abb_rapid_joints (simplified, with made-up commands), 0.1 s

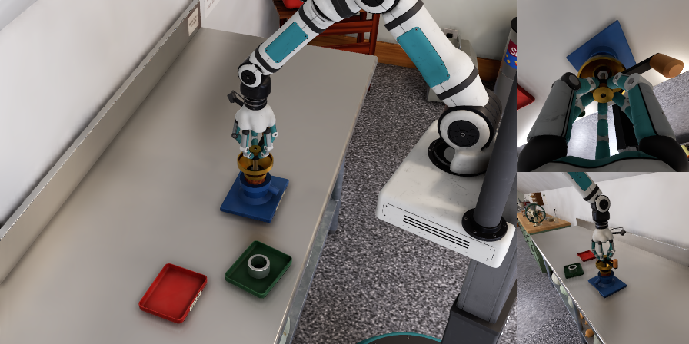R joints -7 36 105 0 39 168, 581 62 182, 0 0 -100, -95 -32 0, 31, tips 0 -23 147, 23 -7 147, 14 19 147, -14 19 147, -22 -7 147. Torso joints 893. Base. Camera -194 1241 1335, 41 -63 -66, -84 -55 0
MoveAbsJ [-6.6,35.8,105.2,0.1,39.0,167.7], v10, fine, tool0;
g_MoveTo 30.7;
Set_thumb [0.0,-23.3,147.0];
Set_index [22.8,-7.3,147.0];
Set_middle [13.8,18.9,146.9];
Set_ring [-13.8,18.7,147.0];
Set_little [-22.2,-7.3,146.8];
Set_torso [893.5];
Set_base [0.0,0.0,0.0];

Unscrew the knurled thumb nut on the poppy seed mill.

g_MoveTo 12.3;
Set_thumb [0.0,-14.5,141.9];
Set_index [8.9,-2.8,140.0];
Set_middle [6.5,8.7,140.4];
Set_ring [-5.9,8.4,140.4];
Set_little [-9.2,-2.7,140.2];
Set_base [-0.1,-0.1,0.0];
